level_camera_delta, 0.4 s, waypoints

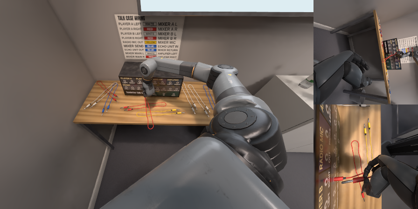R -85 531 524, -55 74 38, 54 66 -52, 0, tips 15 36 108, 24 51 110, 6 44 68, -13 42 60. L -142 703 -124, 70 -19 69, 54 -49 -68, 24, tips 16 -27 124, 25 -67 125, 6 -67 125, -14 -67 121. Base. Head -32 52. Camera 1489, 0 79 61, 100 0 0

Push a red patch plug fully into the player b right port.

R504494524496507500500t502505498i499496497m500500500r500500500 L500500500500500500499i500500500m500500500r500500500 B500500499
